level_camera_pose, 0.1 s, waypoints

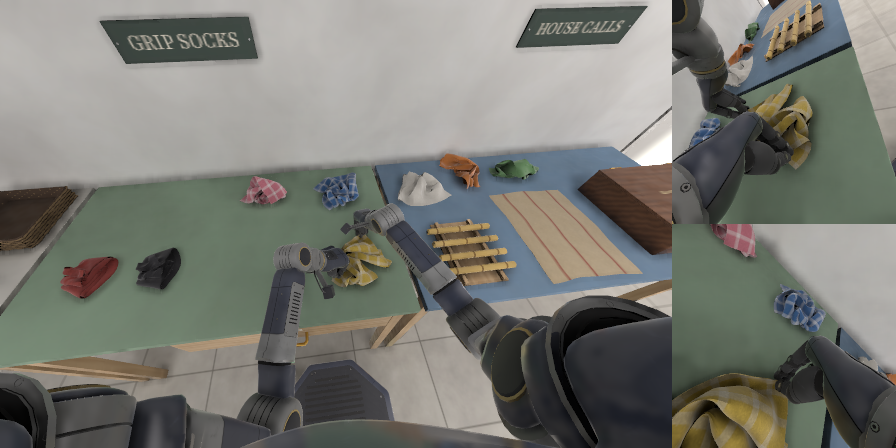R 85 658 470, -1 100 0, -28 0 96, 0, tips 13 39 124, 21 51 126, 6 50 126, -13 47 122, -28 49 109. L 2 660 308, 0 100 0, -81 0 -59, 0, tips 13 -47 123, 20 -51 126, 4 -49 125, -13 -47 121, -27 -49 109. Base. Camera 1493, 0 79 61, 100 0 0
R521664367499600500472500596000t500500500i500500500m500500500r500500500l500500500 L501665327500600500419500441000t500500500i500500500m500500500r500500500l500500500 B500500500

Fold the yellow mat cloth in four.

R521663368t506533483i498481491m498491494r500501500 L501663327500600500420500441000t505471484i499519492m501508496r500499500 B500499500
